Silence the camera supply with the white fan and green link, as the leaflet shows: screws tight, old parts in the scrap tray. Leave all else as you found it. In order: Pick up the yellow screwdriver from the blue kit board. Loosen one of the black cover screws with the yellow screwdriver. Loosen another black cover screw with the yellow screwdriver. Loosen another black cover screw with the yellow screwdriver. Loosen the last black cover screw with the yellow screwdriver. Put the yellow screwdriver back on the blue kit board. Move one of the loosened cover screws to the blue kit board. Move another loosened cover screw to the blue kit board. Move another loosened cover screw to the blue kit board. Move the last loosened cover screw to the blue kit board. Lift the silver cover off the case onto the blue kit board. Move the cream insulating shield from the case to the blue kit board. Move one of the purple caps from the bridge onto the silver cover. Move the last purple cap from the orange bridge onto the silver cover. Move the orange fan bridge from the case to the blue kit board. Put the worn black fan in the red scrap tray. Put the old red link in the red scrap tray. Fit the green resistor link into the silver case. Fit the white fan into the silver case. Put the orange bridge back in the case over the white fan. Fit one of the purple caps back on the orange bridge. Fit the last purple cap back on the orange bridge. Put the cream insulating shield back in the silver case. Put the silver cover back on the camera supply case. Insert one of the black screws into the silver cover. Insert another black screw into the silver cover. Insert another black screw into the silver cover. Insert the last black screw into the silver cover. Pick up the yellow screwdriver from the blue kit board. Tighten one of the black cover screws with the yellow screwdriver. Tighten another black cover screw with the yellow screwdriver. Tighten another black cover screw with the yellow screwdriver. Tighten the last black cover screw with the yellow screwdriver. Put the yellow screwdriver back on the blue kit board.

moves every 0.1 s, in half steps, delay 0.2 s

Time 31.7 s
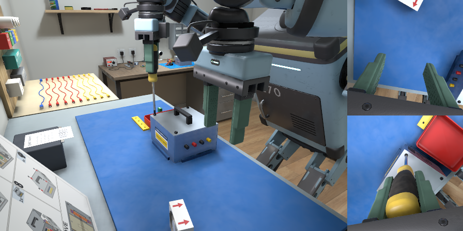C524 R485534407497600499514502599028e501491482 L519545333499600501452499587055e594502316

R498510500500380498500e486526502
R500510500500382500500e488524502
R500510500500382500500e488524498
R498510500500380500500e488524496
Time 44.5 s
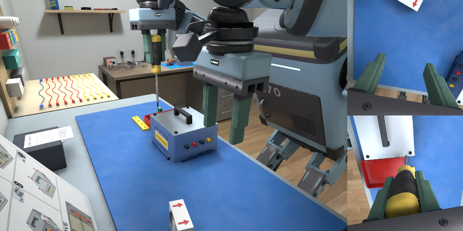C524 R488528409502600498414500449028e497499481 L519545333499600501452499587055e594502316

R530494517500600500500
R531496519500600500500
R534498518500600498500
R534498518500600498500e518468525
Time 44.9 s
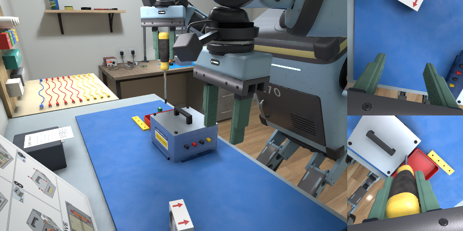C524 R494527412500600497403501523028e499493487 L519545333499600501452499587055e594502316

R533500520500600500500
R533500520500600500500
R532502517500600500500
R528504517502600500500e526466515
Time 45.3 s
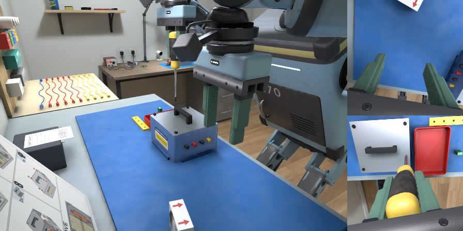C524 R502527416498600497445502584028e503487493 L519545333499600501452499587055e594502316

R526506515502600500500e524468512
R522506512500600500500e505494509
R518506511500598500500e493510505
R511510508500596498500e484522501
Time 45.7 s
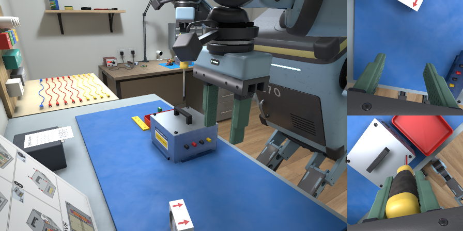C524 R508528420497600499518502598028e508480496 L519545333499600501452499587055e594502316

R507512505500592500500e488514500
R504510503500562500500
R502502500500524500500
hold
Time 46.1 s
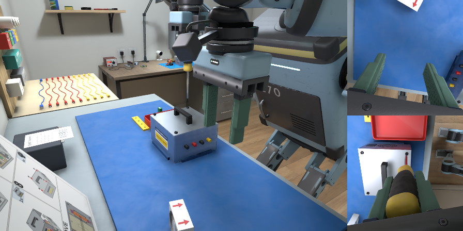C524 R510531421497600501577502564028e506483497 L519545333499600501452499587055e594502316

hold
R500508500500500500500
R502518500e488518500
R502524500e482524499
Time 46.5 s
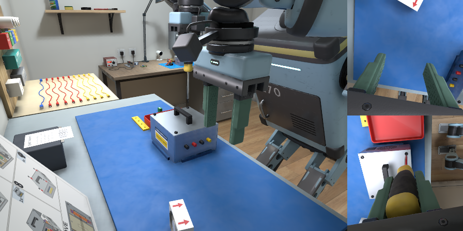C524 R511531421497600501580502560028e506483497 L519545333499600501452499587055e594502316

R500522500500492500500e484524499
R498512498500452500500e484524499
R498508498500408500500
R498508500500388498500
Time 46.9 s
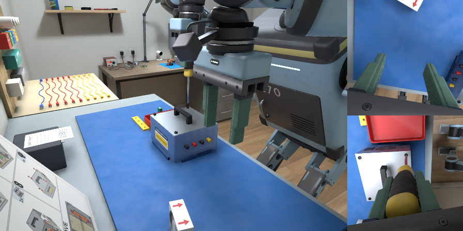C524 R511535421497600501575502566028e503486496 L519545333499600501452499587055e594502316

R498508500498384498500
R500508500498384500500
R500508498500384500500e488524500
R500508498500390500500e492516501
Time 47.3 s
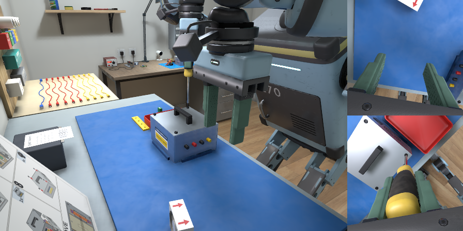C524 R511535421497600499502501600028e499493496 L519545333499600501452499587055e594502316

R500506498500396500500e490520498
R500506500500394500500
R500506500500388498500
R498506500500384498500e487532496
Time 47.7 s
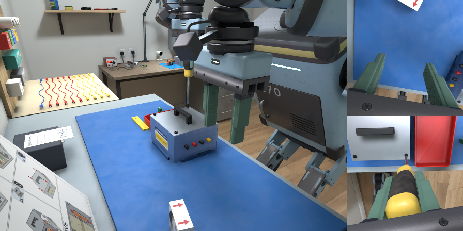C524 R511535421498600497428501570028e497498496 L519545333499600501452499587055e594502316

R500506500500384498500
R500506500498384500500
R500506500500384500500e489530490
R500506498500384500500
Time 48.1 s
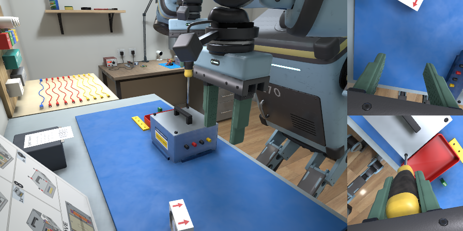C524 R511535421501600497400501490028e494504494 L519545333499600501452499587055e594502316

R500506500500384500500
R500506500500384500500e494524489
R498506500500384500500
R498506500500384500500
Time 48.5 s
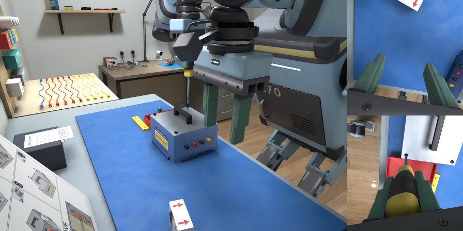C524 R511535421502600499444500417028e492510490 L519545333499600501452499587055e594502316

R498506500500384500500
R498506500500384500500e497516491
R498506500500384500500e498504498 Le502494502
R500506500500382500500e500500498
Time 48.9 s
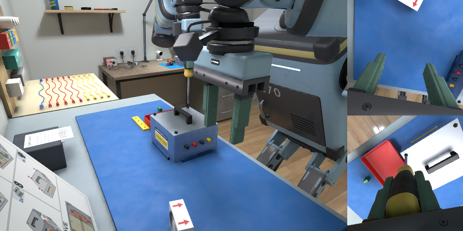C524 R511535421502600501528501404028e491515487 L519545333499600501452499587055e594502316

R500506500500384500500e500498500
R498506498500418500500
R498508498500466500500
R500508498500492500500
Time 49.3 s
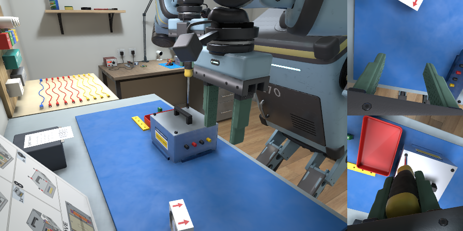C524 R511535421500600502590501457028e491515486 L519545333499600501452499588055e594502316

hold
hold
R498500500e501492506
R498492500e503484509
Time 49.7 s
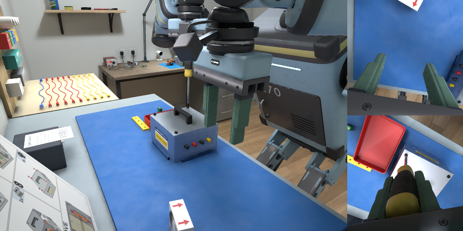C524 R511535421499600502593502464028e491515486 L519545333499600501452499587055e594501316

R500490500500536500500e505478507
R502494498500584500500e506474513
R502496498500610500500
R500498500500616500500
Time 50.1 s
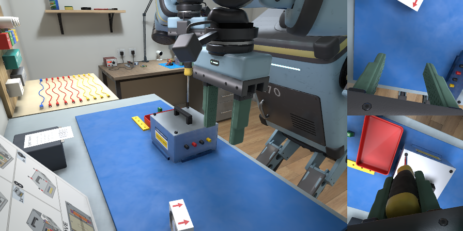C524 R511534421500600503584501446028e492512487 L519545333499600501452499587055e594501316

R500500500500616500500e507474517
R500500500500616500500
R500498500500618500500
R502500500500618500500e509474518
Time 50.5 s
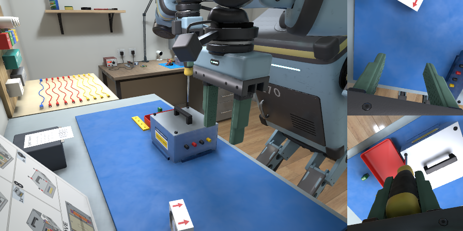C524 R511534421502600501512501401028e493507490 L519545333499600501452499587055e594501316

R500500498500616500500
R500498498500616500500
R500498500500618500500e513470516
R500500500500618500500
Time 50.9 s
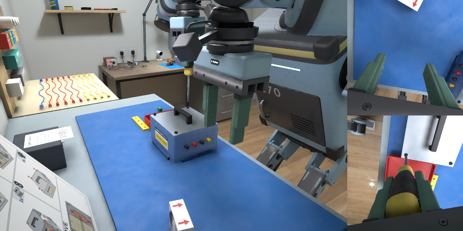C524 R511534421502600499430501429028e495501494 L519545333499600501452499587055e594501316

R500500500500616500500
R498500500500616500500e516468511
R498498500500618500500
R500498500500618500500
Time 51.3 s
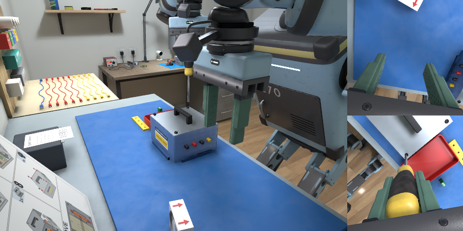C524 R511534421501600497400501510028e498495496 L519545333499600501452499587055e594502316

R500500500500616500500e522466504
R500500500500616500500
R500500500500616500500
R500500502502618500500e527464498
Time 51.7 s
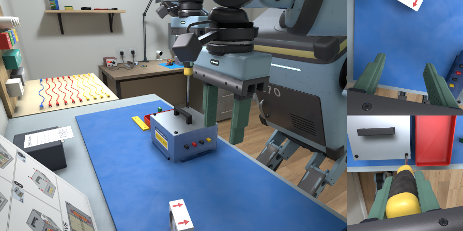C524 R511534421499600497446502584028e502488498 L519545333499600501452499587055e594501316

R500500502502618500500
R500498500500616500500
R500498500500580500500
R500500500500534500500
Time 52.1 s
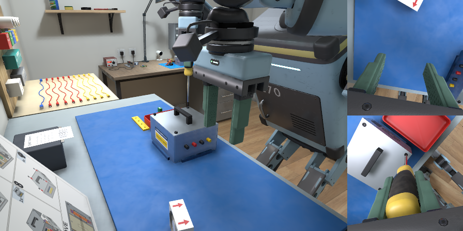C524 R511534421497600499532501595028e508480498 L519545333499600501452499587055e594501316

R500500500
hold
hold
R500506500
R500516500500498500500
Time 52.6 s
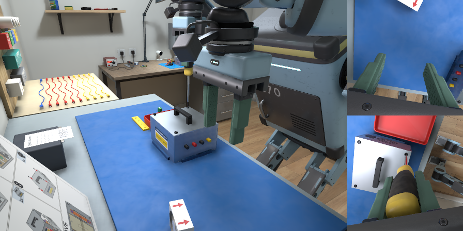C524 R511534421497600500555502584028e510478498 L519545333499600501452499587055e594501316

R500516500500464500500
R500510500500416500500
R498510500500390500500
R498510500500384498500
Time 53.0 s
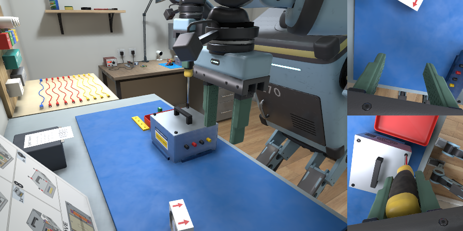C524 R511535421497600500545502589029e509479498 L519545333499600501452499587055e594501316

R498510498500382498500
R500510498500380500500
R500510500498380500500e478536500
R498510500498382498500e480534501
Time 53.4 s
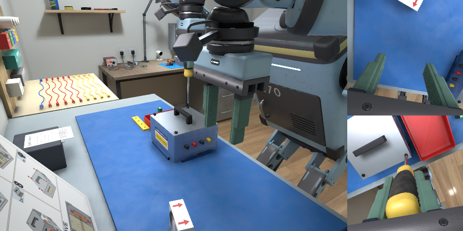C524 R511535421498600498463501593028e503487498 L519545333499600501452499587055e594501316

R498510500500382498500e481536495
R500510498500380500500e481536493
R500510500500380500500e483534493
R500510500498382500500e483536493
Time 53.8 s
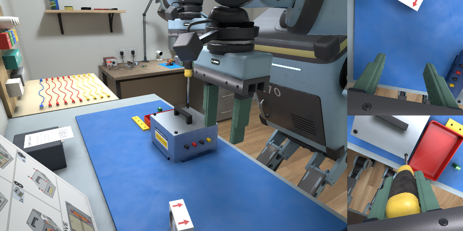C524 R511535421500600497404501529028e498494497 L519545333499600501452499587055e594501316

R498510500498382498500e483538491
R498510500500380498500e486534489
R500510500500380500500e489530484
R500510500500382500500e488532486
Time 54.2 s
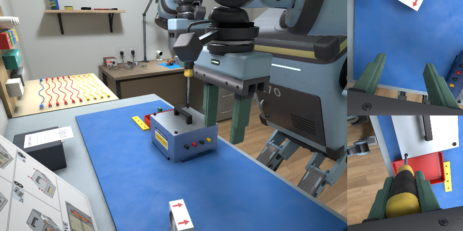C524 R511535421502600498418500443028e495500495 L519545333499600501452499587055e594501316

R498510500500382500500e488534486
R498510500500380498500e490532488
R498510500500380500500e492528487
R498510500500382500500e492530488
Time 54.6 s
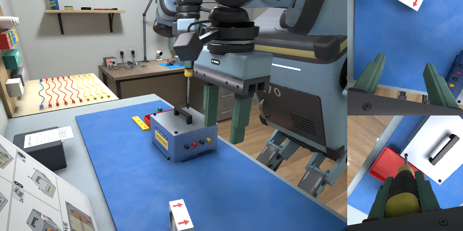C524 R511535421502600501493501400028e493506491 L519545333499600501452499587055e594501316

R498510500500382500500e492530485
R498510500500382500500e494526487
R498502500500416500500
R498492500
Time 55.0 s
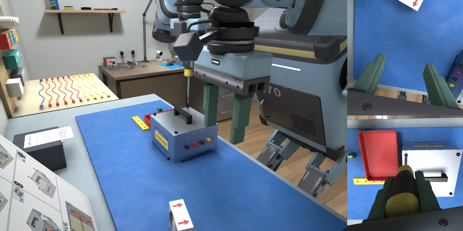C524 R511535421500600502573501432028e492511488 L519545333499600501452499587055e594501316

R500488500500528500500
R500492500500582500500
R500498500500608500500
R500500500500616500500e505478519
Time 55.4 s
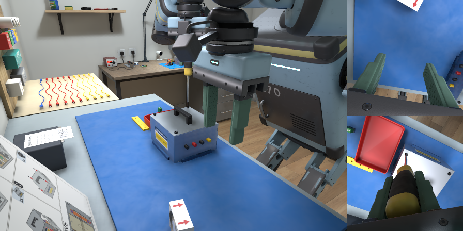C524 R511534421500600502588501453028e492512487 L519545333499600501452499587055e594501316

R500500500498616500500
R502498498498616500500e507474517
R502498498500618498500
R500500498500618498500e510472516
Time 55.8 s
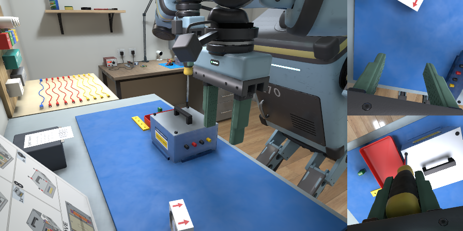C524 R511534421501600501523501403028e493508490 L519545333499600501452499587055e594502316

R500502500500616500500
R500498500500616500500
R500498500500618500500e514470514
R498500500500618500500
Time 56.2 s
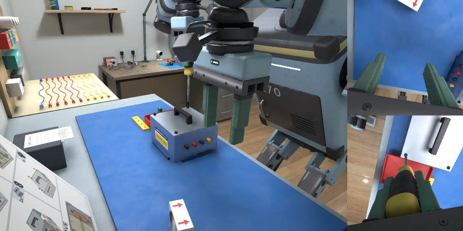C524 R511534421502600499438501421028e495502494 L519545333499600501452499587055e594501316

R500500500500616500500
R500498500500616500500e517468509
R498500500500618500500
R500500500500618500500
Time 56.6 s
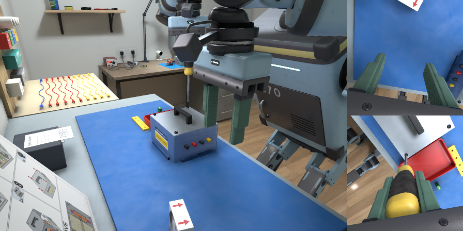C524 R511533421501600497400501499028e498496496 L519545333499600501452499587055e594502316

R500500500500616500500e522464504
R500500500500616500500
R500498500500616500500
R500500500500618500500e527464498
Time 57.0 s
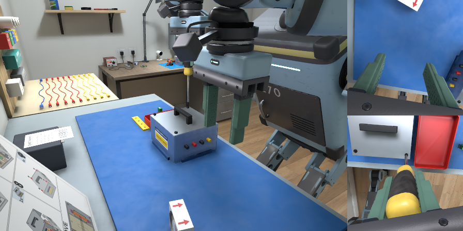C524 R511534421499600497437502577028e502488498 L519545333499600501452499587055e594501316

R500500500500618500500
R500498502500616500500
R500498502500580500500
R500500500500534500500
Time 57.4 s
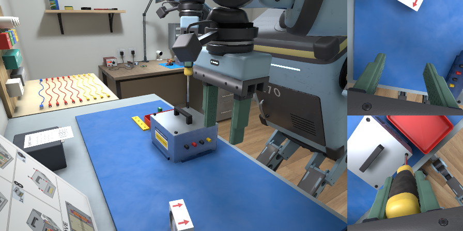C524 R511534421497600499521502598028e507481498 L519545333499600501452499587055e594501316

hold
hold
R500508500
R502518500500492500500
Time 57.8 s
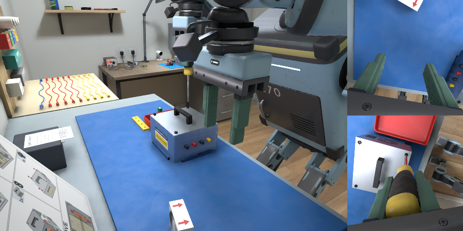C524 R511533421497600500555502583028e510478498 L519545333499600501452499587055e594501316

R500514500500450500500
R498510498500406500500
R498510498500386498500
R498510500500382498500
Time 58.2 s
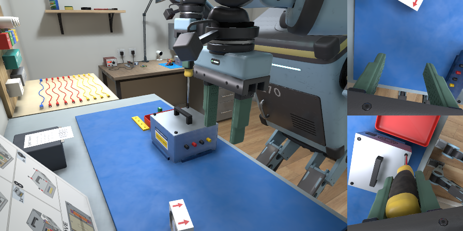C524 R511535421496600499541502591029e508480498 L519545333499600501452499587055e594501316

R500510500500380500500
R500510500500380500500e476538500
R498510500500382498500e480534499
R498510500500382498500e480534497
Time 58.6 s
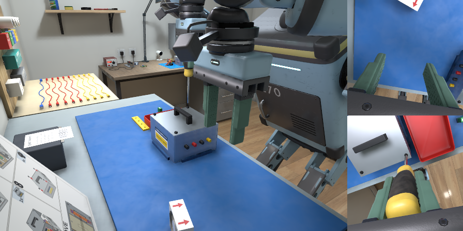C524 R511535421497600498456501590028e502488498 L519545333499600501452499587055e594501316

R498510500498382498500e480536497
R500510500498382498500
R500510500500380500500
R500510498500380500500
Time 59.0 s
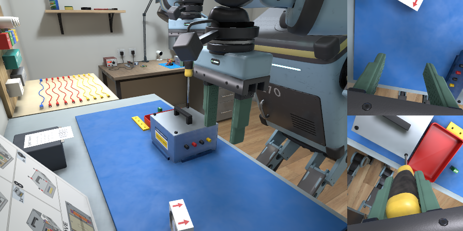C524 R511535421500600497403501522028e498495497 L519545333499600501452499587055e594501316

R498510500500382498500e486532489
R498510500498382498500e489526490
R500510500498380498500
R500510500500380500500
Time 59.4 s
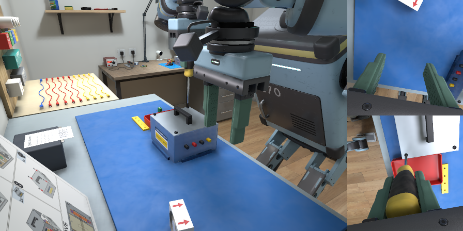C524 R511535421502600499422501438028e495501494 L519545333499600501452499587055e594501316

R500510500500382500500
R498510500500382498500e492526487
R498510500500380498500
R498510500500380498500
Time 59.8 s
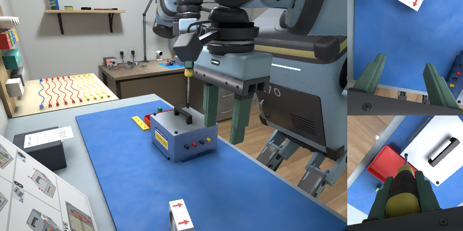C524 R511535421501600501499501400028e493507491 L519545333499600501452499587055e594501316

R498510500500382498500
R498508500500390498500e495522491
R498500500498430498500
R500490500498482500500
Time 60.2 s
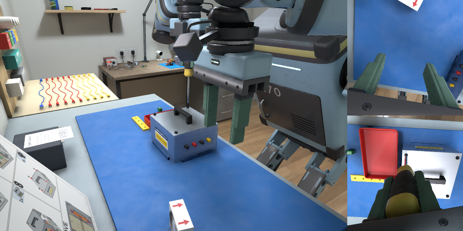C524 R511535421500600502578502437028e492512487 L519545333499600501452499587055e594501316

R500488500500544500500
R502494500500594500500
R500498500500614500500e506474515
R500500500500616500500
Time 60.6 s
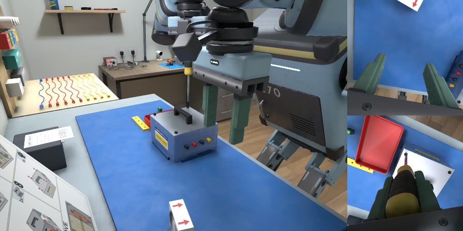C524 R511533421500600502586501449028e492512487 L519545333499600501452499587055e594502316

R500500498500616500500
R502500498500616498500e508476515
R500498500500618500500
R500498500500618500500
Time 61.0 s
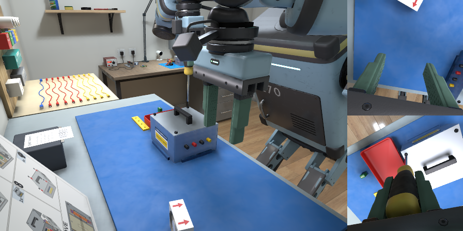C524 R511533421502600501516501401028e493507490 L519545333499600501452499587055e594501316

R500500500498618500500e511470518
R500500500500616500500
R500498500500616500500
R498500498500618500500e514470513
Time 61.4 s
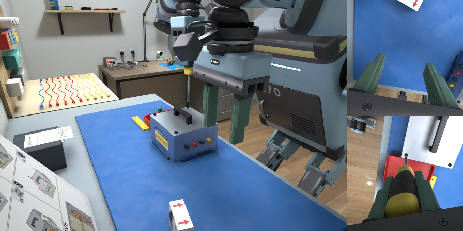C524 R511533421502600499433500426028e495501494 L519545333499600501452499587055e594501316

R498500500500618500500
R500500500500616500500
R500500500500616500500e519468507
R500498500500618500500
